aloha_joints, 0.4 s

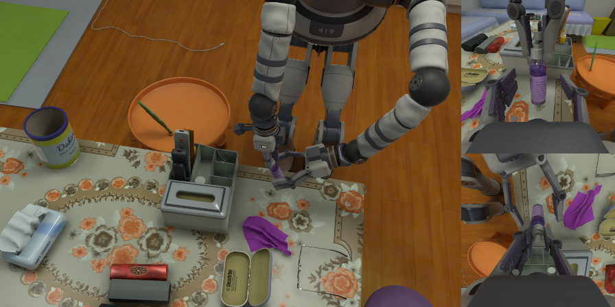R joints 149 -20 0 101 -138 28 71, 406 -101 615, -8 12 -99, 100 -4 -9, 20. L joints 106 8 27 85 -84 44 -9, 401 -77 558, 20 -91 -36, -98 -21 0, 80. Torso joints 342. Camera 1193 -57 1654, -60 -12 -79, -19 98 0
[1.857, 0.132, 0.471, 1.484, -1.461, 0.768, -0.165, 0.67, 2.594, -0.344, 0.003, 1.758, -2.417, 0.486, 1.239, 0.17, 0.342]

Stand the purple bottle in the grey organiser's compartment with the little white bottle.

[1.870, 0.158, 0.456, 1.513, -1.473, 0.782, -0.171, 0.66, 2.611, -0.356, -0.019, 1.768, -2.427, 0.495, 1.238, 0.00, 0.342]
